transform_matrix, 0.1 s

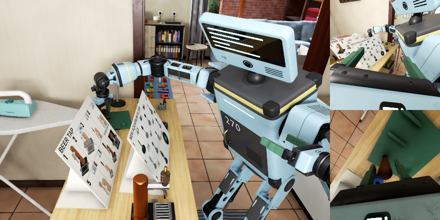R 527 -589 73, 0 -1 -100, -86 -51 0, 53. L 258 268 376, 3 -100 -7, -98 -1 -21, 110. Base. Camera 843 631 783, -44 -76 -48, -88 48 4
right matrix: 0.511 -0.860 0.000 0.527 -0.860 -0.511 -0.009 -0.589 0.008 0.004 -1.000 0.073; gripper: 0.053
left matrix: -0.207 -0.978 0.028 0.258 -0.074 -0.013 -0.997 0.268 0.976 -0.209 -0.070 0.376; gripper: 0.110
base: 0.000 0.000 0.000

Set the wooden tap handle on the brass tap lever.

right matrix: 0.510 -0.860 0.001 0.527 -0.860 -0.510 -0.009 -0.590 0.008 0.004 -1.000 0.074; gripper: 0.026
left matrix: -0.207 -0.978 0.028 0.258 -0.074 -0.013 -0.997 0.268 0.976 -0.209 -0.069 0.376
